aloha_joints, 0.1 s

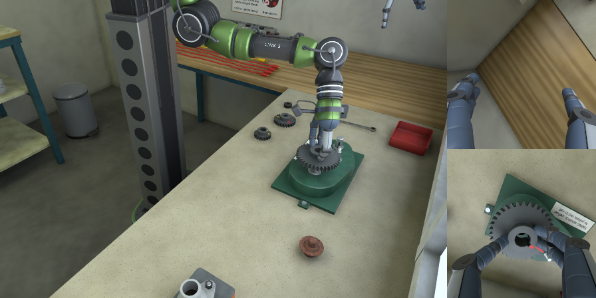R joints 0 10 79 -37 -78 -102, 548 -285 124, 0 3 -100, -29 96 2, 38, tips 0 -27 144, 12 27 146, -12 28 147. L joints 18 51 45 10 -110 15, 747 411 313, 39 12 -91, -76 -52 -39, 126, tips 0 75 145, 12 -74 147, -12 -74 147. Torso joints 816. Base. Camera 533 -1004 629, -26 76 -60, 94 33 0
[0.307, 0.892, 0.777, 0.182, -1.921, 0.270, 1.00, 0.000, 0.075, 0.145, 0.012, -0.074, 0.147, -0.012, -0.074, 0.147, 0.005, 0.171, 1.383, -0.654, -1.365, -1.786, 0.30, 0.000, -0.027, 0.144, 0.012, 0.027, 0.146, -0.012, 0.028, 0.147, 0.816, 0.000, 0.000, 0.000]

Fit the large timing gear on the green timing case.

[0.307, 0.890, 0.780, 0.183, -1.922, 0.270, 1.00, 0.000, 0.075, 0.145, 0.012, -0.074, 0.147, -0.012, -0.074, 0.147, 0.013, 0.155, 1.400, -0.635, -1.305, -1.862, 0.18, 0.000, -0.002, 0.135, 0.012, 0.007, 0.140, -0.012, 0.005, 0.139, 0.816, 0.000, 0.000, 0.000]
